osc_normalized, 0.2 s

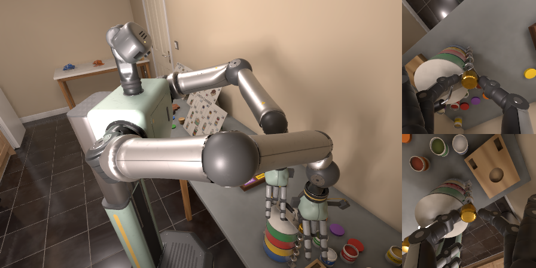R 615 -203 1024, -1 0 -100, 8 -100 0, 29, tips 0 -24 145, 23 95 136, 0 22 146, -23 97 134. L 537 -80 1022, 0 -1 -100, 7 100 -1, 29, tips 0 24 145, 23 -99 132, 0 -23 146, -23 -100 131. Base. Camera 393 -649 1665, -15 82 -55, 99 13 -7

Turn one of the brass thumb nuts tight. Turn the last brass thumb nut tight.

[0.002, -0.003, -0.001, 0.001, 0.001, -0.004, 0.56, 0.000, 0.000, 0.000, 0.000, 0.012, -0.014, 0.000, -0.010, 0.000, 0.000, 0.019, -0.014, 0.000, 0.000, 0.000, 0.001, 0.001, 0.003, 0.56, 0.000, -0.012, 0.000, 0.000, -0.005, -0.006, 0.000, 0.000, 0.000, 0.000, -0.006, -0.006, 0.000, 0.000, 0.000]
